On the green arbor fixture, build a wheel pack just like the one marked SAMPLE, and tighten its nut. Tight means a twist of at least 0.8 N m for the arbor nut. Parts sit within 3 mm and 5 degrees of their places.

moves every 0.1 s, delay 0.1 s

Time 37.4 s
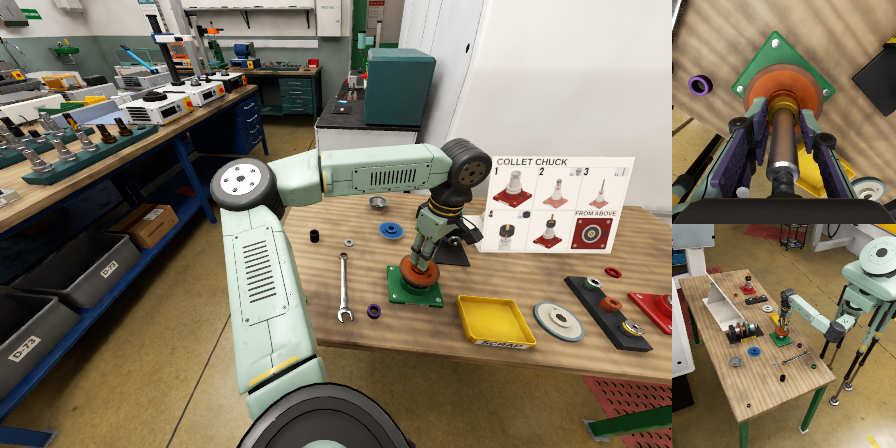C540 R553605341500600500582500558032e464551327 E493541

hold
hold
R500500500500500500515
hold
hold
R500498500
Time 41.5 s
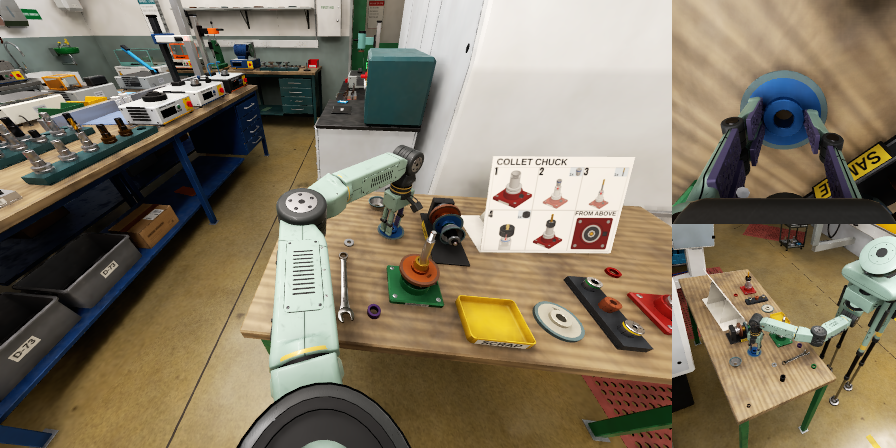C540 R548630398499600500582500558042e482570336 E493541

hold
R500499500500500500495
R500491500
R500479499
R501466492
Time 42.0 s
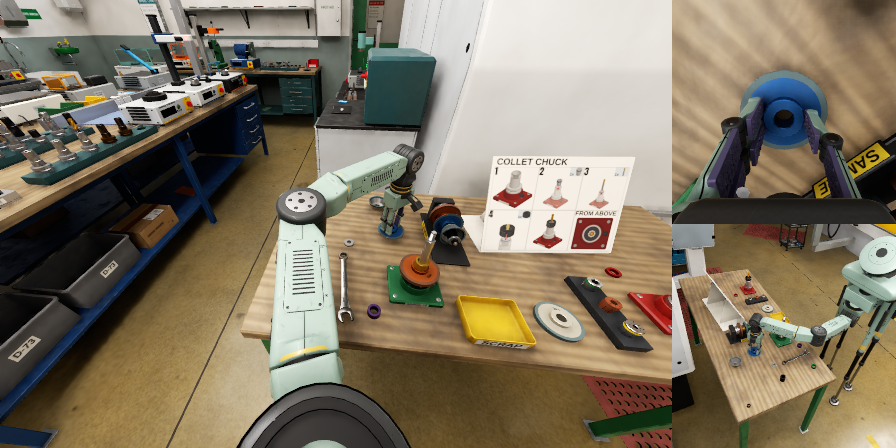C541 R548625397500600500582500558042e482569336 E493541

R502458483
R502455475
R502452470
R503452467
R503452466
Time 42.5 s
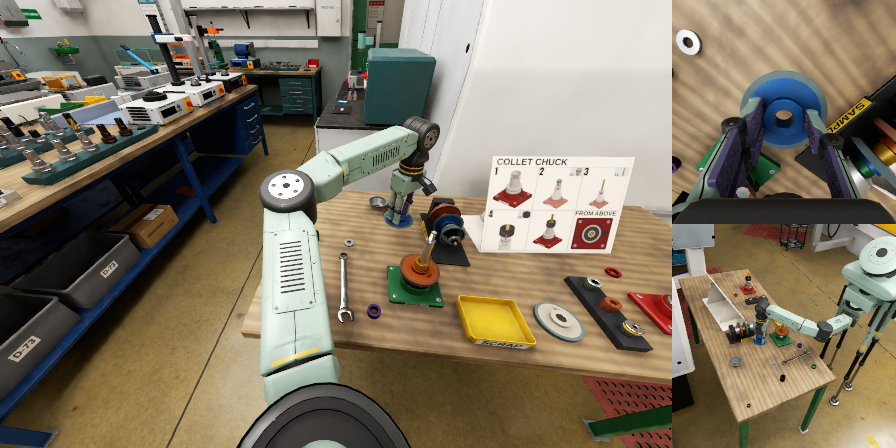C540 R549604385500600501582500558042e477556332 E493541

R503454465
R503454464
R504454462
R504455461
R504457459
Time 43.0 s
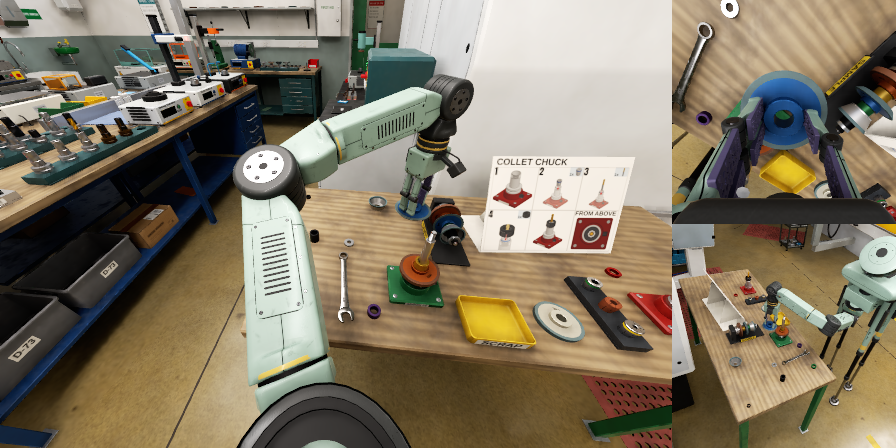C540 R551581366499600501582500558042e473544327 E493541

R504459457
R504464455
R504472455
R504492461
R502511472e491499496
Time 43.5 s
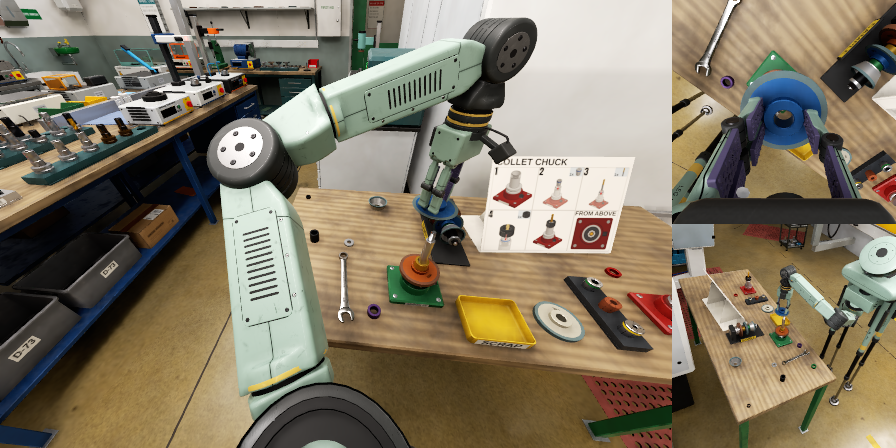C540 R553567343499600501582500558042e471535322 E493541

R501523485e491506500
R501522494e493508502
R500515499
R500505500
hold
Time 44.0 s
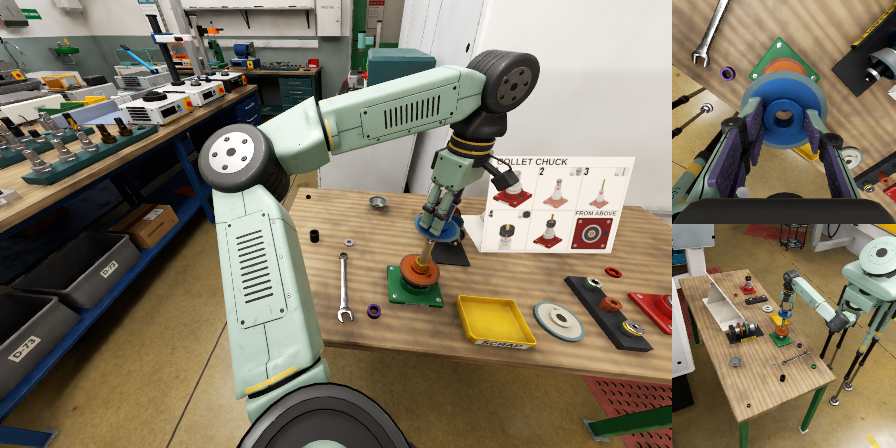C540 R553575341499600500582500558042e468537322 E493541

hold
hold
R500508500500501499500
R500516501
R500519501
R501517501
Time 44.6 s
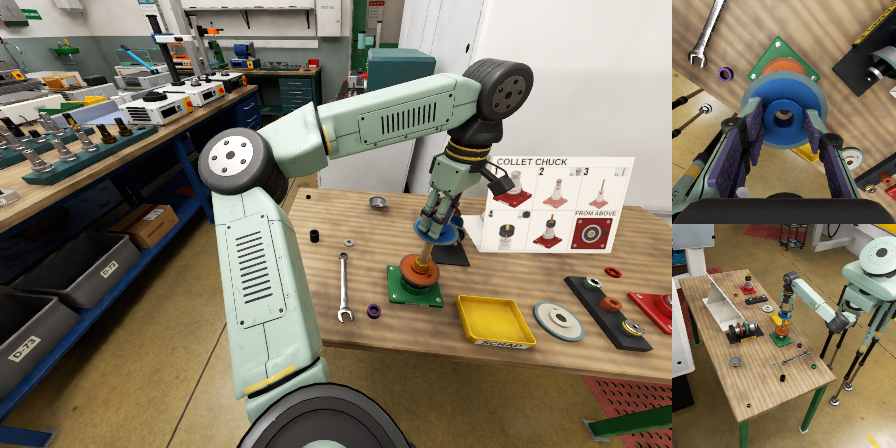C540 R553579341500600500582500557042e467540323 E493541

R500515500
R500515500
R500520500
R500528500
R500531500
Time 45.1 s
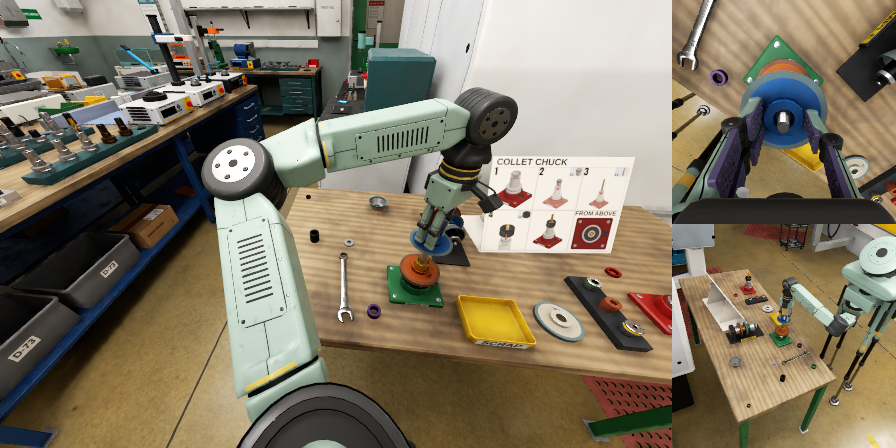C540 R553588341500600500582500557042e466544325 E493541

R500531500
R500524500
R500516500
R500507500
R500502500
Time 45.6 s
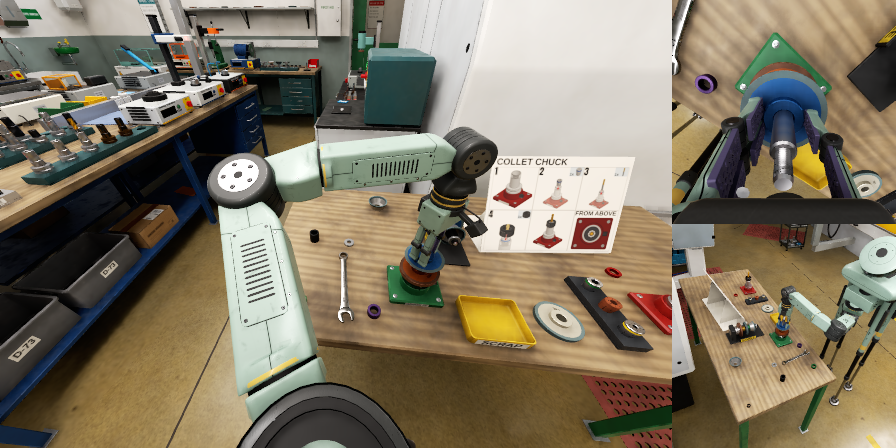C540 R553601341500600500582500557042e464549326 E493541

hold
hold
R500500500500500500515
R500499500
hold
R500498500
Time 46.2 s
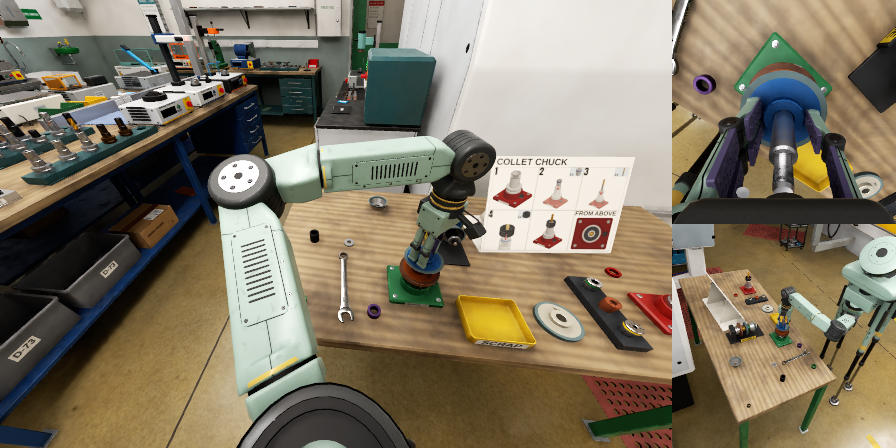C540 R553601341500600500582500557052e464549326 E493541

R500490500
R500478500
R500464500
R500454500
R500452500
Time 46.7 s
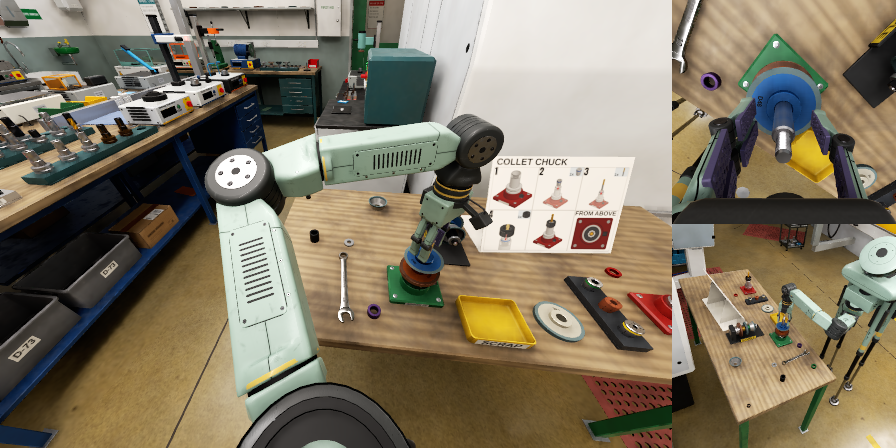C540 R553587341500600500582499557057e466543324 E493541

R497457501500500500497
R485470504
R471484508
R458499510
R451509510
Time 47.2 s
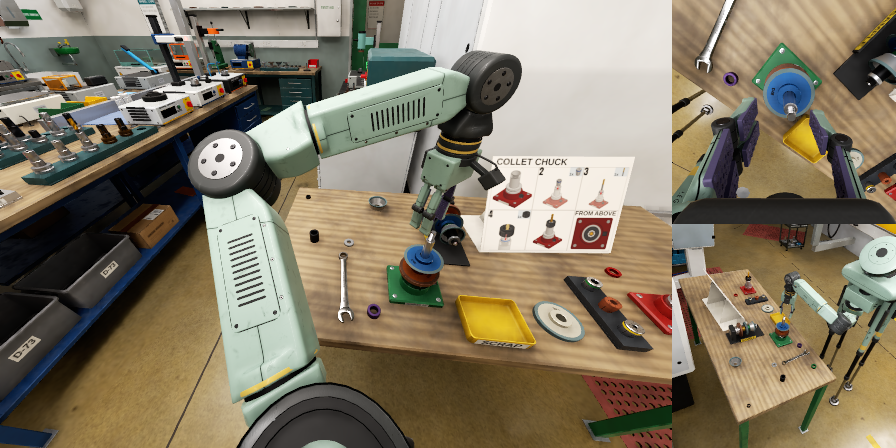C540 R545574343501600500582499557054e459540320 E493541

R448516507
R448520504
R450522500
R452524498e461516474
R452526495e462505465
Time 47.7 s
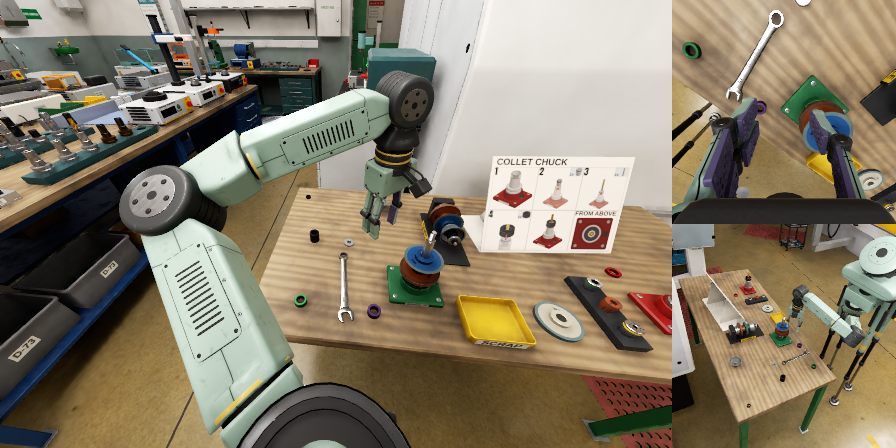C540 R520583345501600501582499557054e438550309 E493541

R452527492e463506462
R455528488e466514464
R457529486e469519465
R458531484e471508457
R460532483e475506456
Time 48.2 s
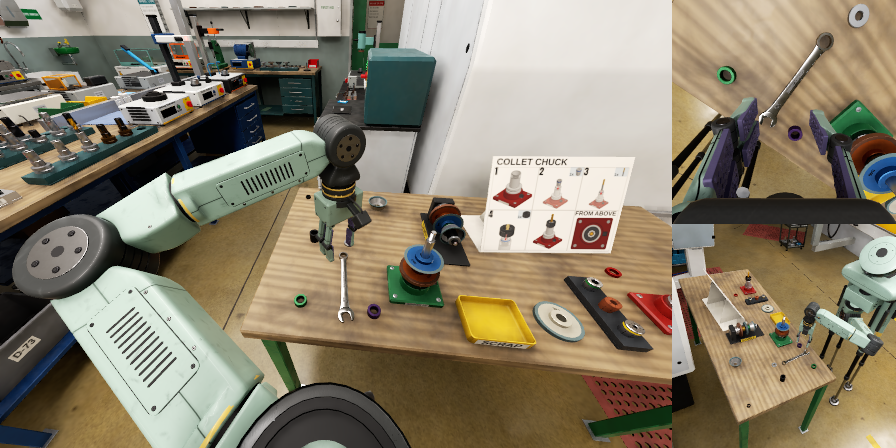C541 R496598340501600501582499557054e420555289 E493541

R462533481
R464536480
R469538481499499500500
R476538484
R486533490
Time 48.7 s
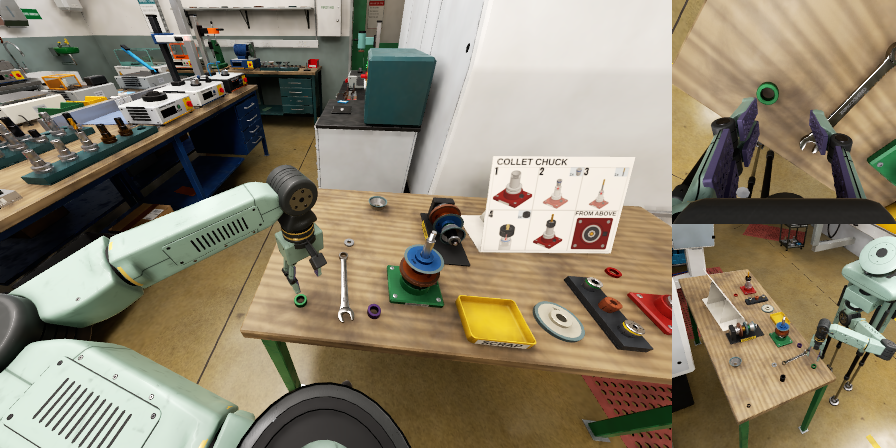C540 R477619330501600500582499558054e410566269 E493541

R494524496
R499513499
hold
hold
hold
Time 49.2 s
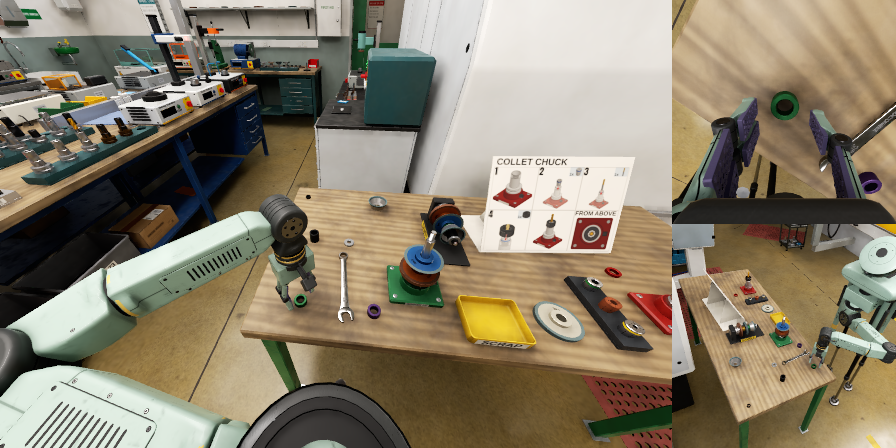C540 R475625329501600500582500558054e409570268 E493541

hold
R499507502500500500491
R499514503500500501500
R499516502
R500512500501500500479
R500507499
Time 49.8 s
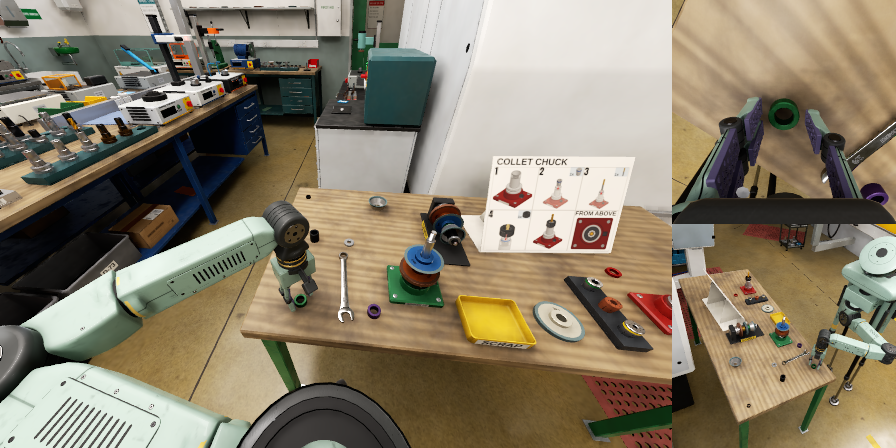C540 R475631329500600500582500558041e409572268 E493541

R500504500500500500500
hold
hold
hold
R500500500500500500495
R500491500
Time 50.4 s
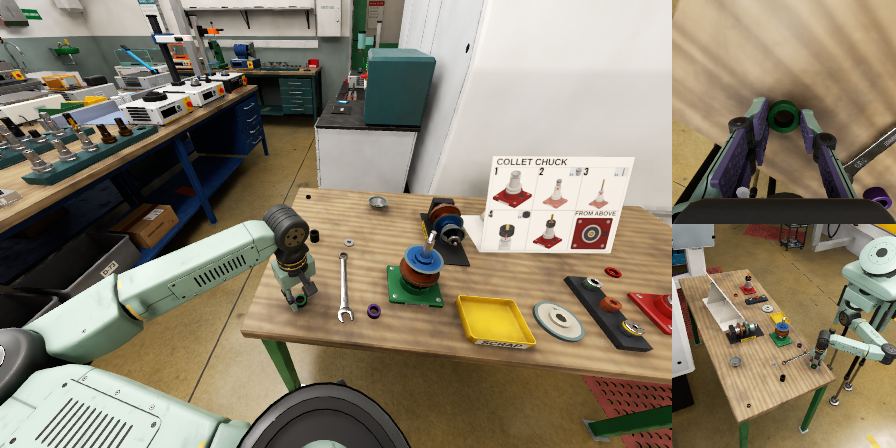C540 R475631329500600500582500558032e409572268 E493541

R501479501
R505464503
R510455507
R519453512
R527454516
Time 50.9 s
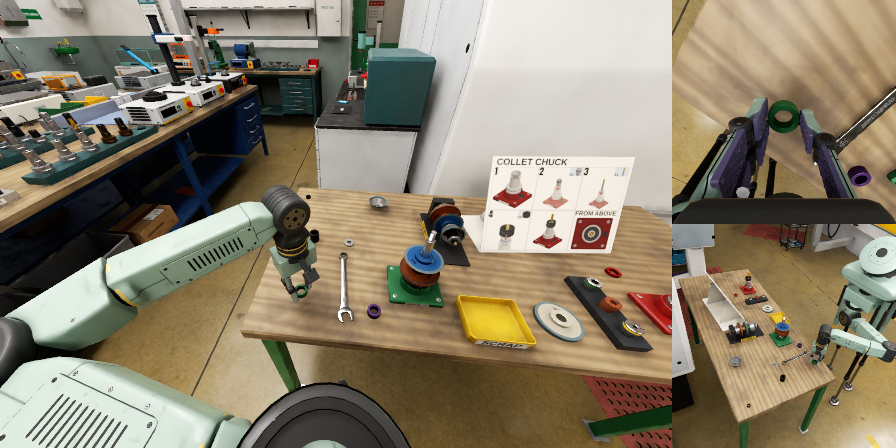C540 R479614332500600500582500558032e411563273 E493541

R533458519
R537461520
R541465518
R544467517
R546469515
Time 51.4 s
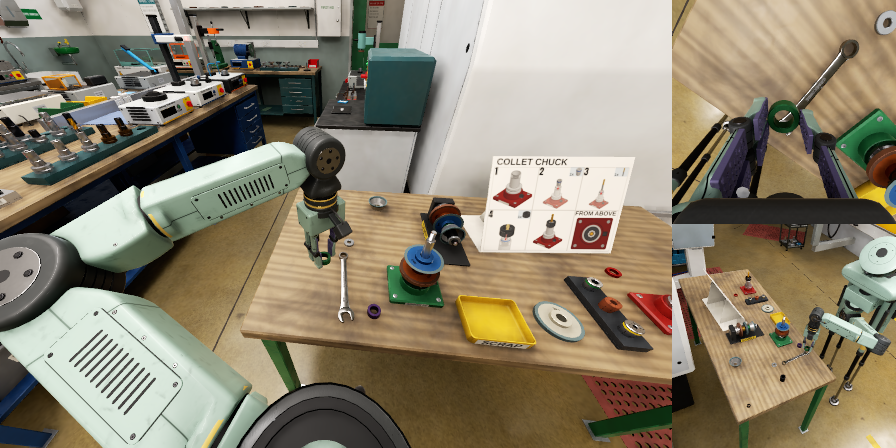C540 R496596340500600500582501558032e424549293 E493541

R546471512
R549473509
R550475506
R552477503e540486529
R552479500500501499500e540495530
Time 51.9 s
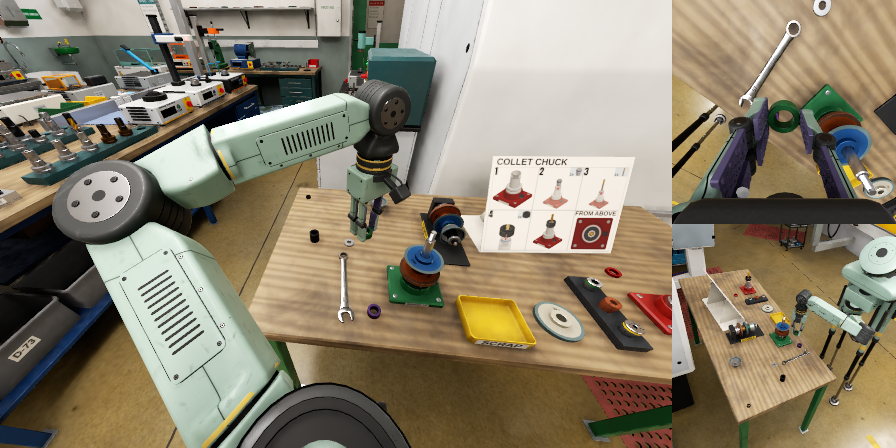C540 R521581345499600500582501558032e444538309 E493541

R552482496e542493526
R552485493e542488520
R551488490501500500500e542494520
R544494489e537505521
R528504492
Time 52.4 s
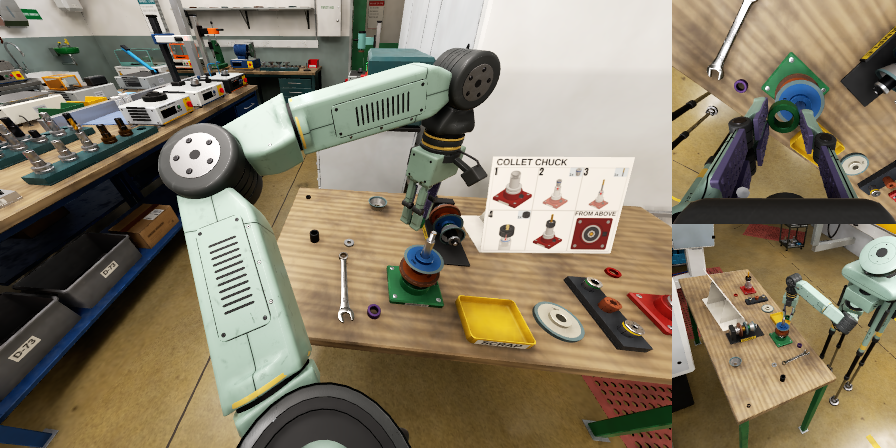C540 R548573342499600500582501557032e465536321 E493541

R513510497
R504508499
hold
R500501500
hold
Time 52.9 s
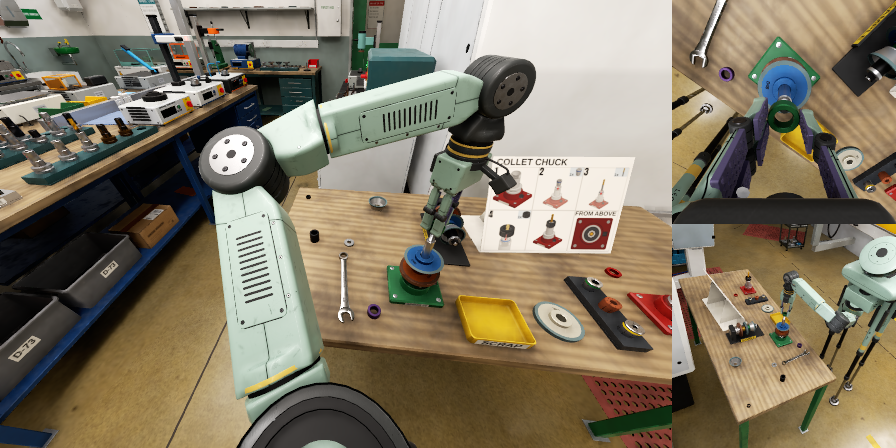C540 R553576341500600500582500557032e468538322 E493541

hold
hold
R500508501
R500517502
R499521502
R500519500
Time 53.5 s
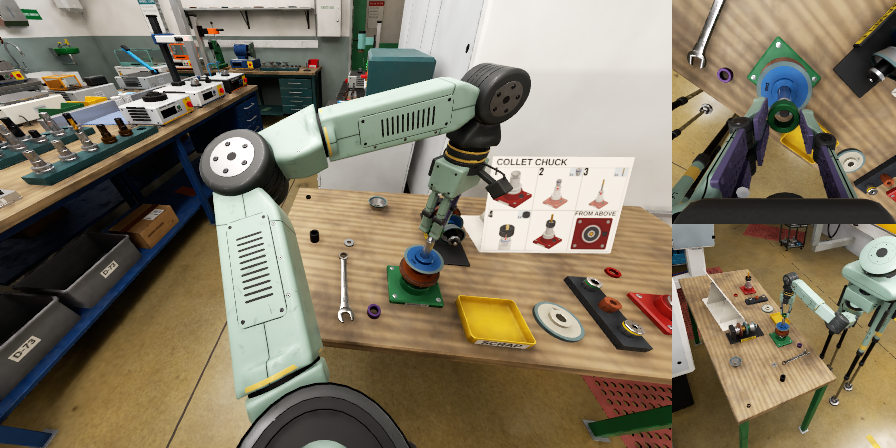C540 R553580341500600500582500557032e467540323 E493541

R500517499
R500518500
R500524501
R500529500
R500527500
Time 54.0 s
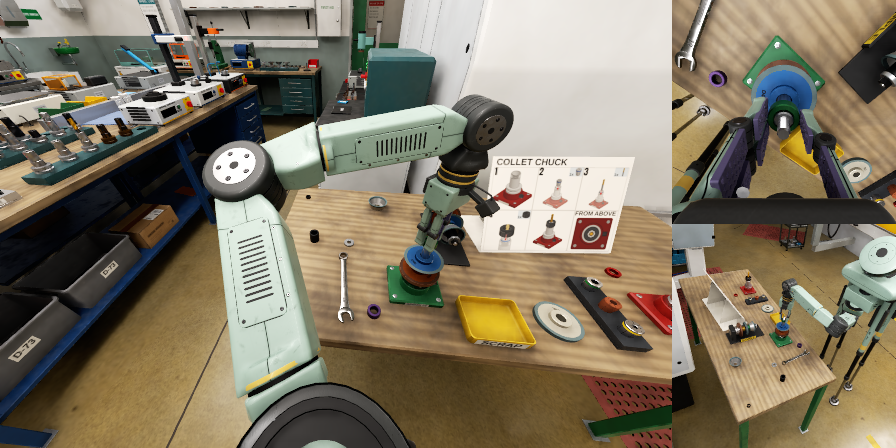C540 R553591341500600500582500557032e465545325 E493541

R499519500
R500510500
hold
hold
R500500500500500500515
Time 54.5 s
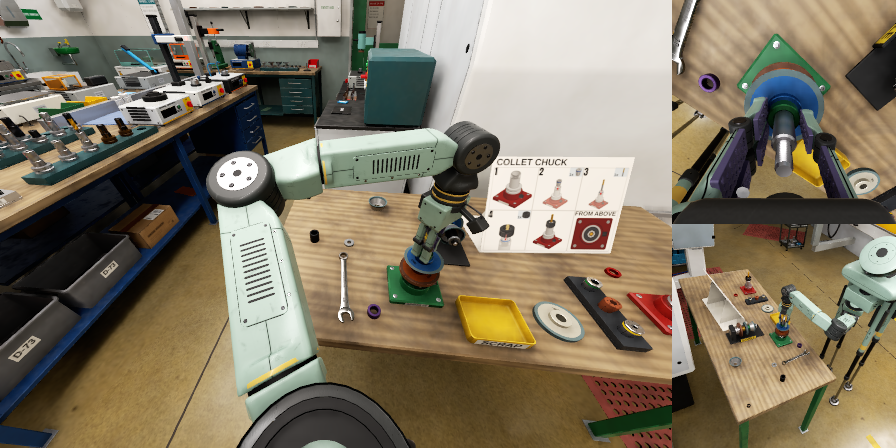C540 R553598341500600500582500557032e465548326 E493541

hold
hold
R500498500
R500489500
R500477500
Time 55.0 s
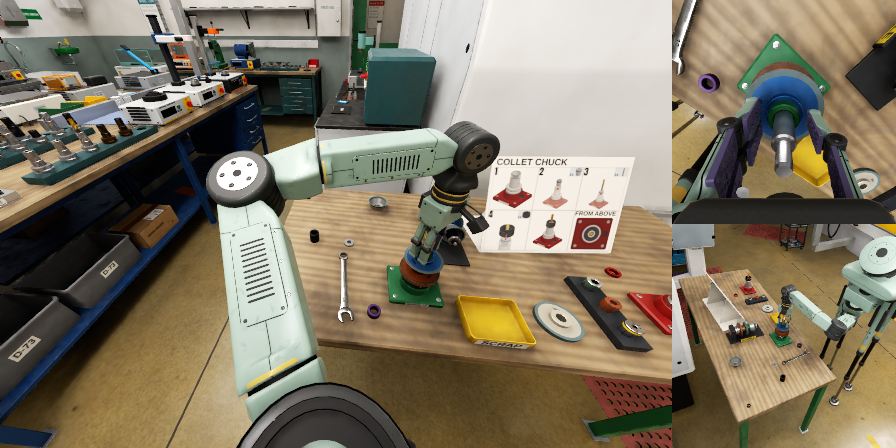C540 R553597341500600500582500557047e465547325 E493541

R500463500
R500454501500500500540
R499455504500500500540
R499466509500500500540
R498484522499500500540
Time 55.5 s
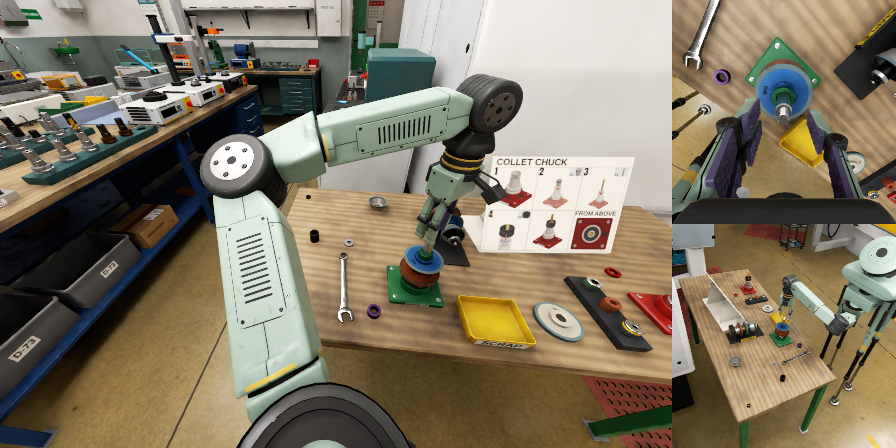C540 R553578342500600500582500557054e468539323 E493541

R497501536500500500537
R495517545
R495525548
R495530547500499500500
R495532547
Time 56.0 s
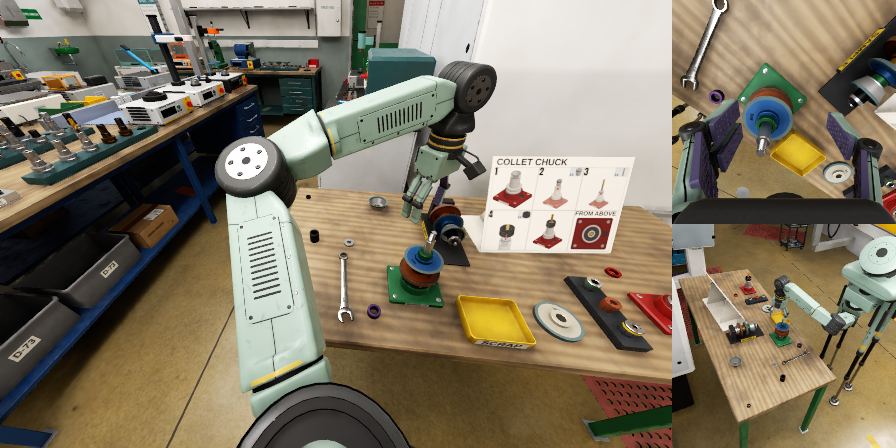C540 R551582361500600499582500557095e471545327 E493541

R495535546
R495536544
R495538543
R495538542
R496539540501499500500
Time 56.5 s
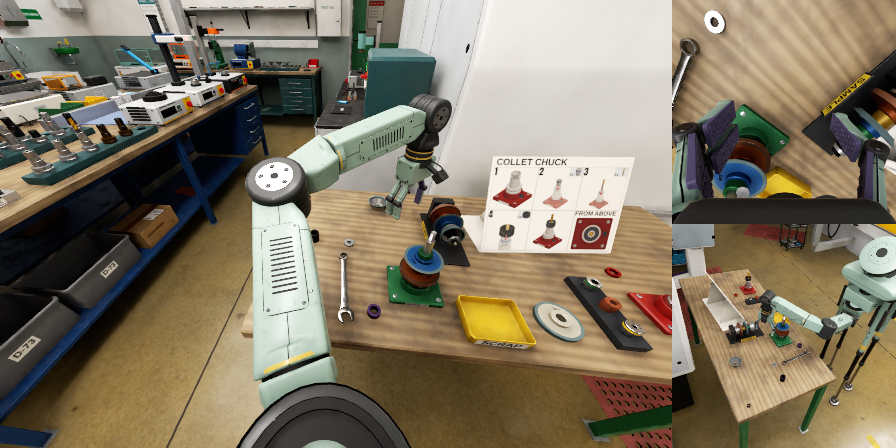C540 R548601386500600499582501558095e478556332 E493541

R497538536
R498532525
R499524515
R499513507
hold
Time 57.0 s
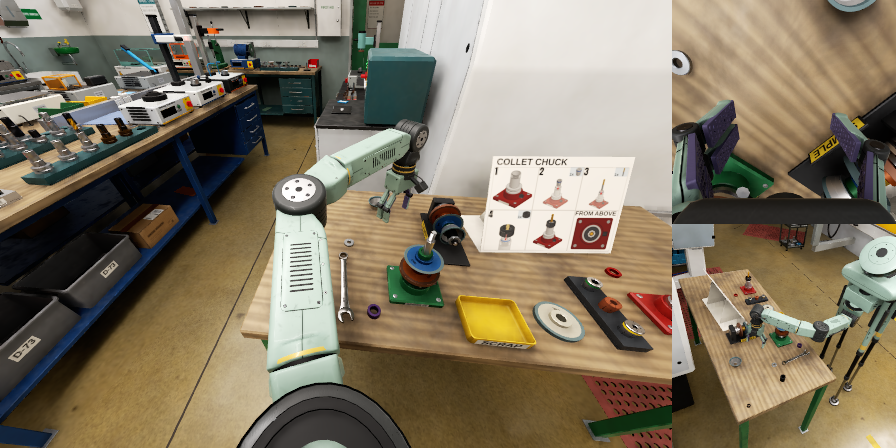C540 R547615397500600499581500559095e483563335 E493541

R500501501
hold
B501500500
B508500500
B523501500
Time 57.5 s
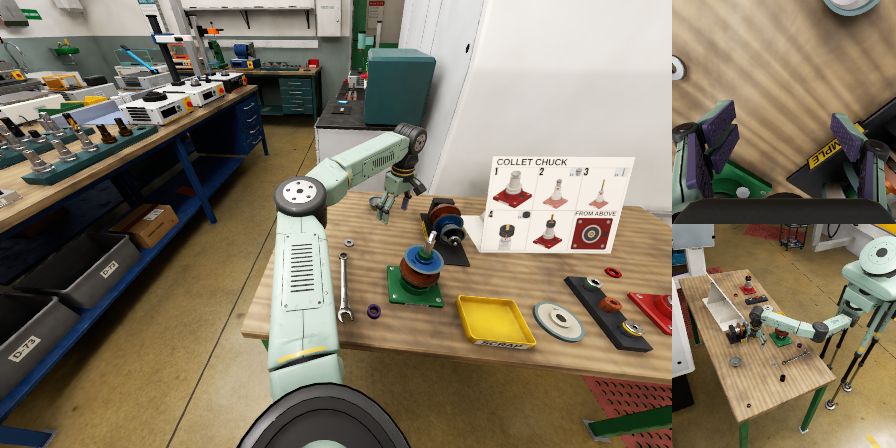C540 R547615398500600500581500558095e483563336 E493541

B539501500
B551502500
B557502500
B559503500
B553502500
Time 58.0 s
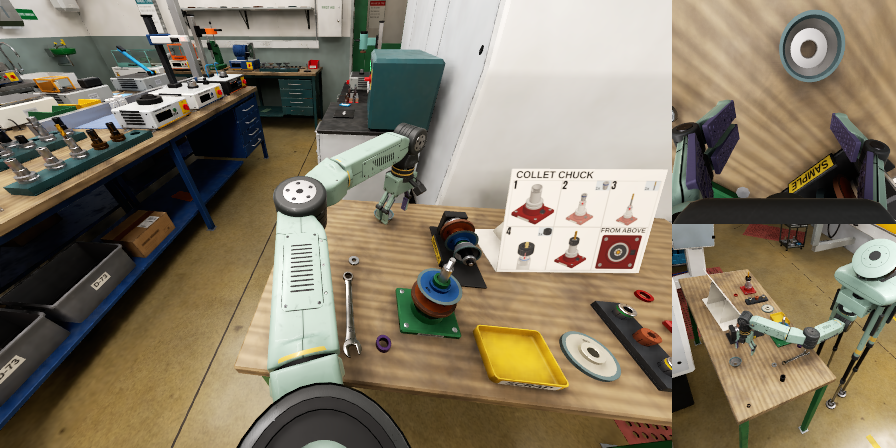C541 R547615398500600500581500559095e483563332 E493541

B541502500
B525501499
hold
hold
hold
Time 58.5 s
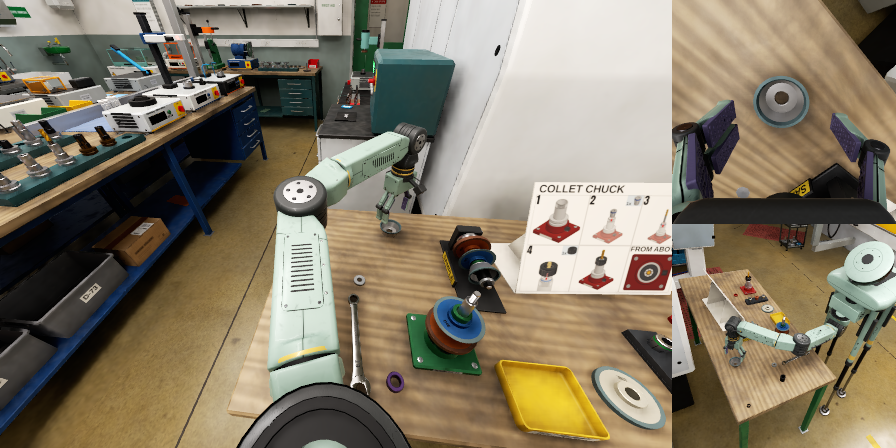C540 R547615398500600499581500558095e483563336 E493541

hold
hold
hold
hold
R499508501
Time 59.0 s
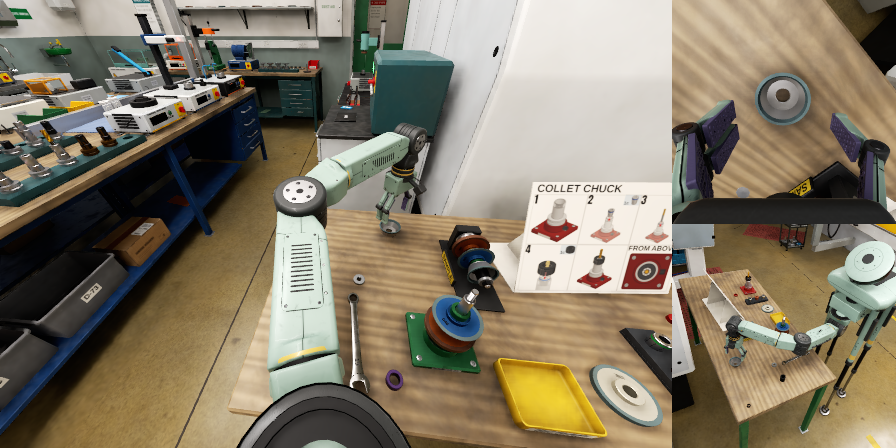C540 R547615398500600500581500558095e483563335 E493541

R498517502
R498521501
R499517500
R499509500
R499503500501499500500
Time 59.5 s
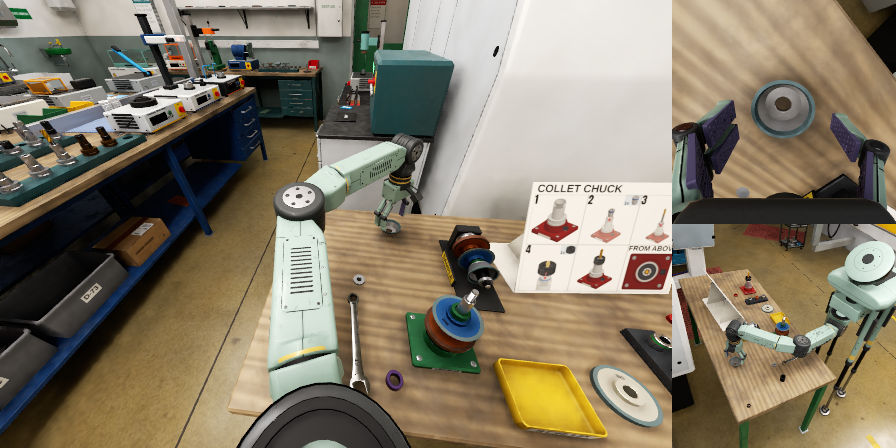C540 R546623398500600499581500558095e482567335 E493541

hold
R500500500
R500501500500500500491
R500507499
R500514498
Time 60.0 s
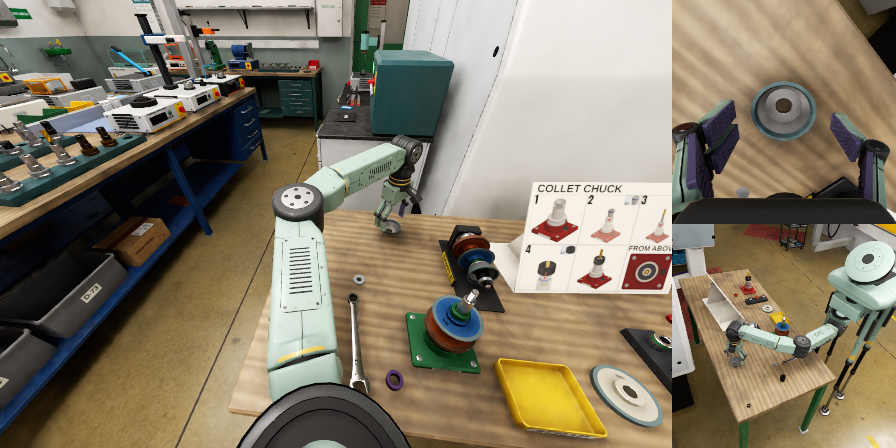C540 R546625398500600500581500559086e481567335 E493541

R500516499
R500512500499500501484
R501507500
R501503500500500500500
hold
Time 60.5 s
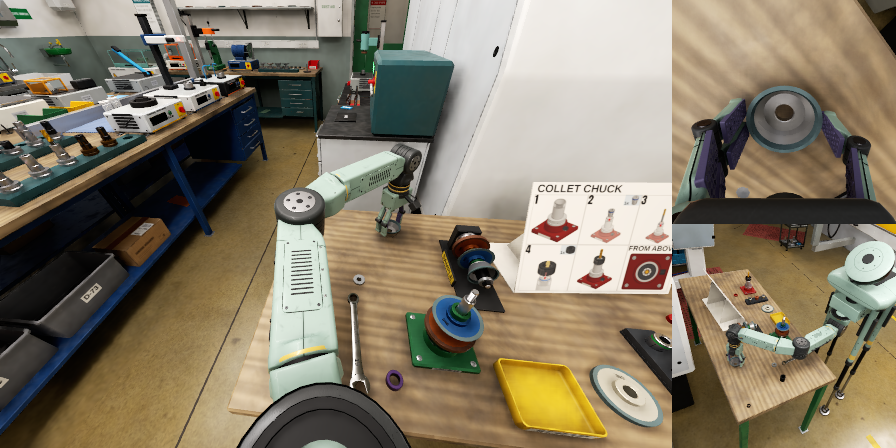C540 R547629398500600500581501559073e481570336 E493541

hold
hold
R500499500500500500495
R500491500
R500481499
R502469495
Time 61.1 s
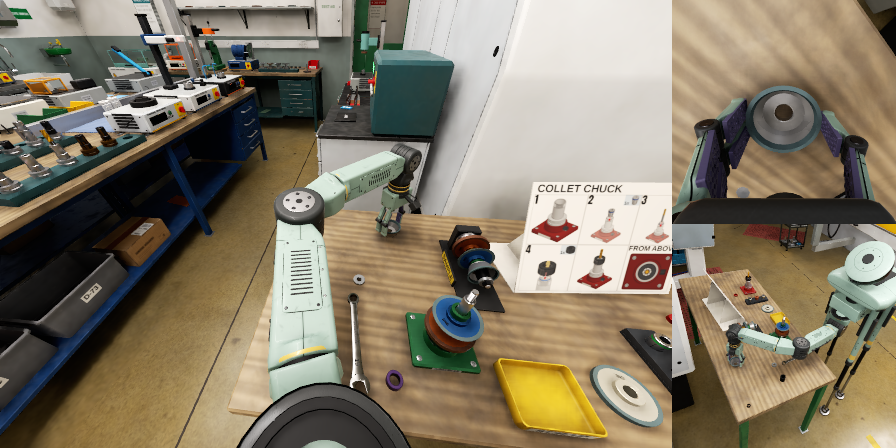C541 R547627398500600500581500559073e481568335 E493541

R505462489
R508457483
R510455479
R511455477
R512453476500499500500
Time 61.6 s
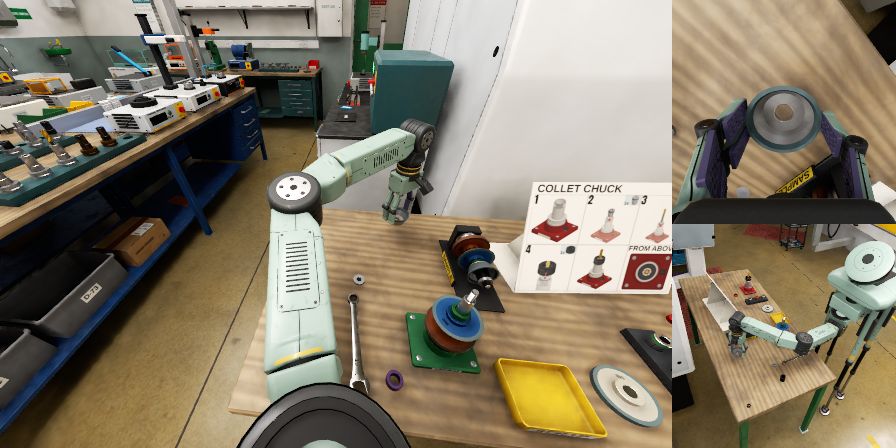C540 R550604389500600500581500559073e481557333 E493541

R512454475
R511455475
R512455475499500500500
R512454475
R512455475499499500500
